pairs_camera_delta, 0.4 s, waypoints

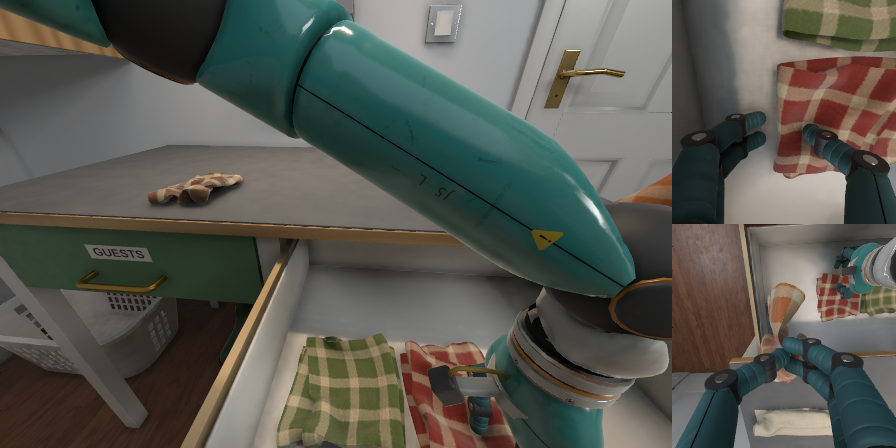R 335 -59 169, 0 88 47, -100 -5 9, 0, tips 0 -3 141, 12 7 145, -12 7 144. L 156 232 241, 0 89 46, 9 -46 88, 37, tips 0 28 145, 12 -26 146, -12 -26 146. Base. Head 5 28. Camera 340, 0 -88 -47

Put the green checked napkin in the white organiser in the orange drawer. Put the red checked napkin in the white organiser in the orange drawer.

R: thumb thumb_x=+0 thumb_y=+15 thumb_z=-8 index index_x=+0 index_y=-14 index_z=-7 middle middle_x=+0 middle_y=-14 middle_z=-7 | L: position x=+0 y=-4 z=-3 grip=+3 thumb thumb_x=+0 thumb_y=+0 thumb_z=+0 index index_x=+0 index_y=-2 index_z=+0 middle middle_x=+0 middle_y=-2 middle_z=+0 | base forward=+0 left=+0 turn_left=+0.0 | head pan=-0.1 tilt=+0.0
